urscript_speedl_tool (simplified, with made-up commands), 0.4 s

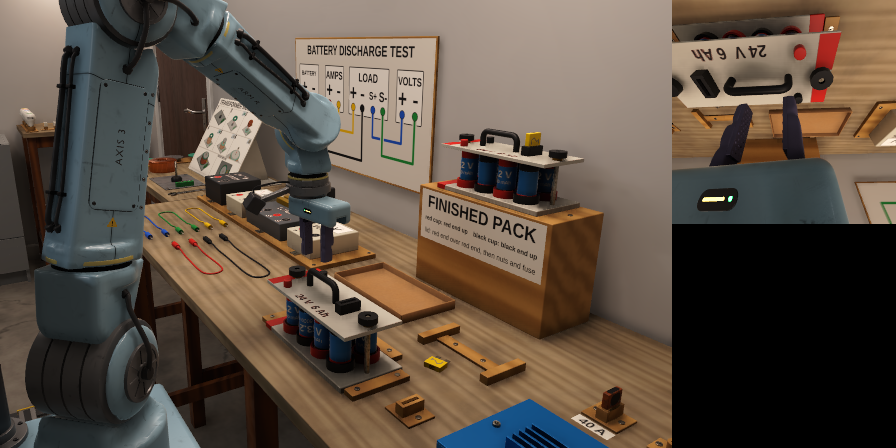R -42 311 886, 0 100 0, -66 0 75, 37. Camera 467, 0 29 96, 100 0 0

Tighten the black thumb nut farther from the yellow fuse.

speedl(in_tool([0.003, 0.101, 0.027, 0.00, 0.00, -1.76]), a=5)
rq_move(124)
